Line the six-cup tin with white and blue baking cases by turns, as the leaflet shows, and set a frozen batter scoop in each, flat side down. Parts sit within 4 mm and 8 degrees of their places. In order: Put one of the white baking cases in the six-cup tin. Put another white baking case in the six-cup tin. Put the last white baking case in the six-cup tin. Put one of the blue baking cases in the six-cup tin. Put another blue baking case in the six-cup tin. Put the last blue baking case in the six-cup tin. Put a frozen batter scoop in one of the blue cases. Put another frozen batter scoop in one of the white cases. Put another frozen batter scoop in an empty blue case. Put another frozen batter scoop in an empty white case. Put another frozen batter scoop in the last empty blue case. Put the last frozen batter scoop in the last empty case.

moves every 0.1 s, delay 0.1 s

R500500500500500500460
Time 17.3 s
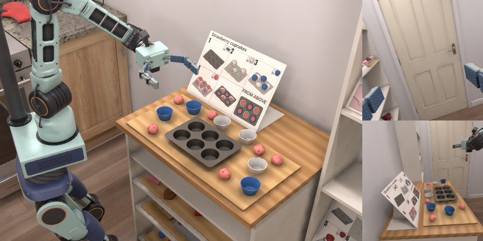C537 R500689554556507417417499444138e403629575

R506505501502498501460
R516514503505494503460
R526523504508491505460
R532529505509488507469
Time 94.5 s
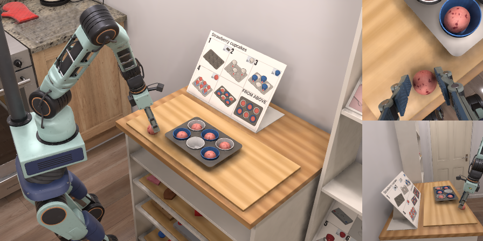C537 R475781618527596508529500404042e444646559

R500500500500500500496
hold
hold
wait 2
R500486500
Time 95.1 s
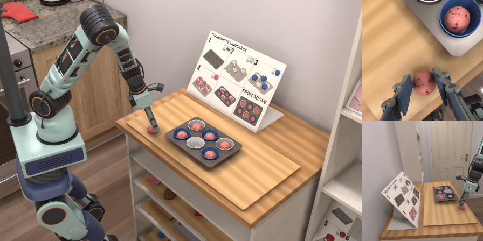C537 R475781619527596508529500404041e444646559

R502473499
R511466492500501500500e472488482
R523468485500502500500e480495473
R534479477500502500500
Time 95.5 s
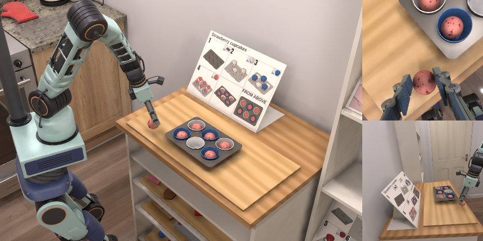C537 R476772617527596508528500404041e435641556

R541493473500502500500
R545500471500502500500
R544500470500502499500
R543500470500502499500
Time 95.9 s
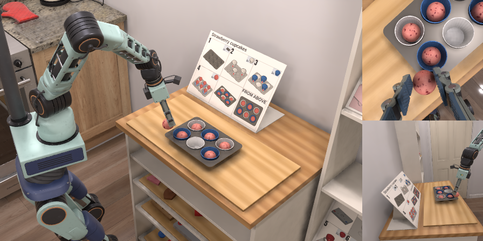C537 R493766606526596508526501403041e436645543

R542501471500502499500
R538503474499502499500
R531504479499502499500
R521506486e509513492
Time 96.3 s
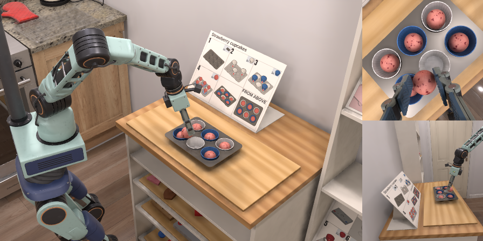C537 R511767593527596507523501403041e441653535

R513507491
hold
hold
hold
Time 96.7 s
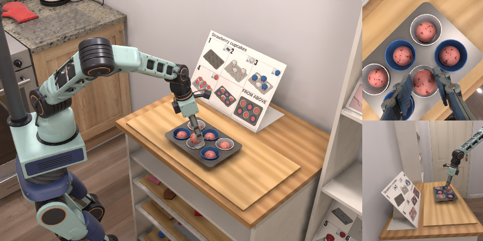C537 R517769589527596506522500402041e444657533

R500500500
R500502500
R500509500
R500517500
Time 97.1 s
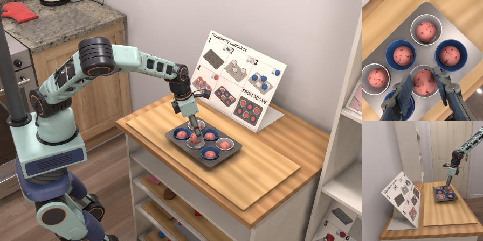C537 R517769589528596506522500402041e444657533

R500516500
R499510500
R499504500
R500502500500500500518
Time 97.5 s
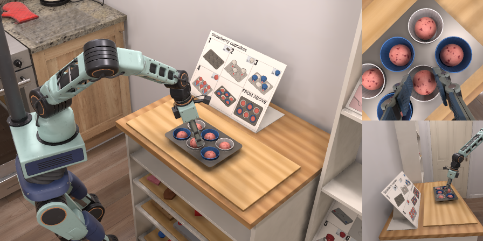C537 R517775589528596506522500402041e447659534

hold
hold
hold
hold
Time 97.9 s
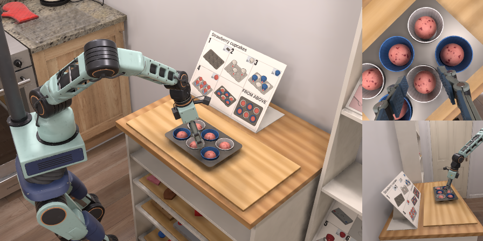C537 R517776589528596506522500402059e448659534

hold
R500491500500500500540
R500480500500500500540
R499469499500500500540
R499463499500500500540
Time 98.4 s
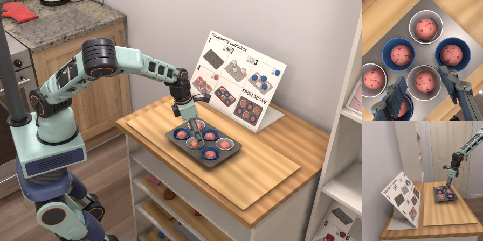C537 R517772589528596506522500402068e445657533

R499462499500500500540e483489495
R498464500500500500540
R498474500500500500530
R498483500
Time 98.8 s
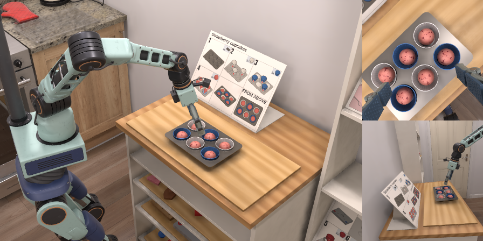C537 R516756589528596506522500402122e437652532

R500492500
hold
hold
hold
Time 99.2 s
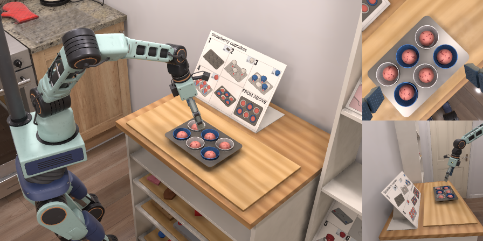C537 R516751589528596506522500402138e435650532

hold
hold
hold
hold
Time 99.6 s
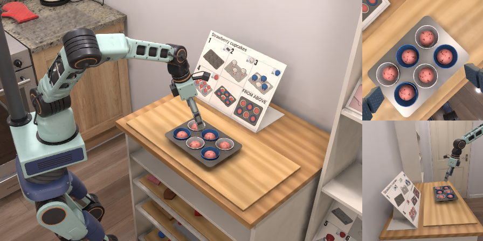C537 R516751589528596506522500402138e435650532

hold
hold
hold
hold
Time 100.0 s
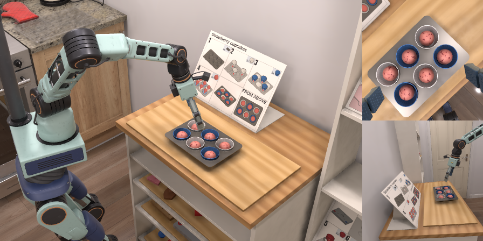C537 R516751589528596506522500402138e435650532

done
